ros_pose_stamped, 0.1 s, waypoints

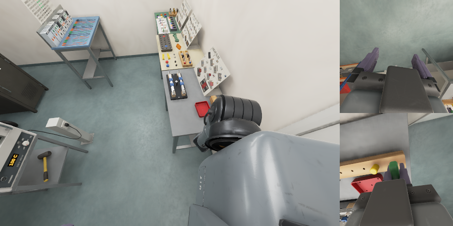R -178 -568 944, -3 -1 -100, -36 93 0, 20. L 579 275 1051, 0 0 -100, 0 -100 0, 94. Base. Head -77 60. Camera 175 -65 1754, 11 -49 -87, -98 -22 0
right_pose: {position: {x: -0.1782, y: -0.5682, z: 0.9441}, orientation: {x: 0.181, y: -0.983, z: 0.001, w: 0.015}}
right_gripper: {position: 0.0197}
left_pose: {position: {x: 0.5790, y: 0.2749, z: 1.0513}, orientation: {x: 1.000, y: 0.000, z: 0.000, w: 0.000}}
left_gripper: {position: 0.0940}
base: {forward: 0.0000, left: 0.0000, turn_left: 0.000}
head: {pan: -1.350, tilt: 1.050}

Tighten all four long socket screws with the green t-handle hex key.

right_pose: {position: {x: -0.1782, y: -0.5682, z: 0.9415}, orientation: {x: 0.181, y: -0.983, z: 0.006, w: 0.015}}
right_gripper: {position: 0.0112}
left_pose: {position: {x: 0.5791, y: 0.2750, z: 1.0513}, orientation: {x: 1.000, y: 0.000, z: 0.000, w: 0.000}}
base: {forward: 0.0001, left: -0.0002, turn_left: 0.000}
head: {pan: -1.349, tilt: 1.051}
